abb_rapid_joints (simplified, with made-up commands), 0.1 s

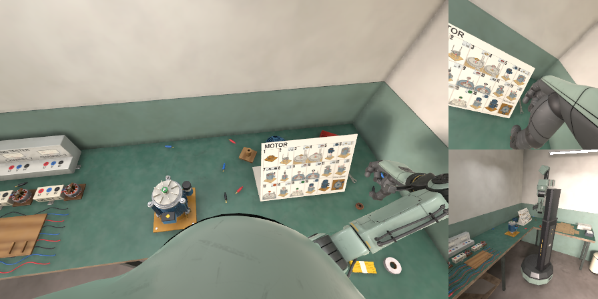R joints 56 33 87 31 -97 -44, 520 -446 258, 1 3 -100, 100 -2 1, 37, tips 23 20 141, 23 99 145, 5 53 109, -13 49 80. Torso joints 753. Base. Head 12 54. Camera 101 14 923, 57 12 -81, 20 -98 0
MoveAbsJ [56.2,32.8,87.4,31.2,-96.8,-44.1], v10, fine, tool0;
g_MoveTo 37.2;
Set_thumb [22.7,19.6,141.2];
Set_index [23.1,98.8,145.3];
Set_middle [5.4,53.0,109.4];
Set_ring [-13.3,48.6,79.6];
Set_torso [753.2];
Set_base [0.0,0.0,0.0];
Set_head [11.5,54.4];

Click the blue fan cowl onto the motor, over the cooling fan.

g_MoveTo 108.3;
Set_thumb [20.9,-11.5,147.4];
Set_index [28.0,124.0,149.0];
Set_middle [8.8,114.5,149.5];
Set_ring [-13.3,48.7,79.5];
Set_head [11.4,54.4];
